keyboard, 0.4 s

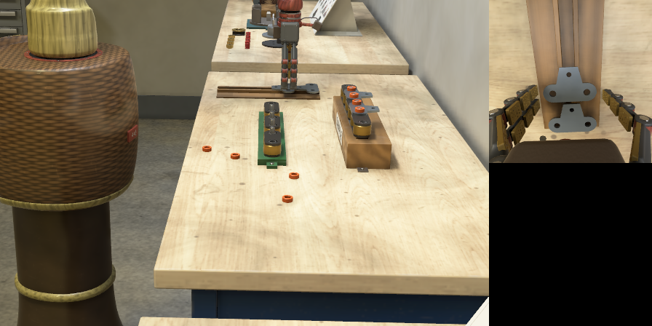R 136 584 2336, 0 100 1, 2 -1 100, 111. Base. Camera 623, 0 34 94, 100 -1 0

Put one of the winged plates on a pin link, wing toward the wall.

> f9 s1 x24
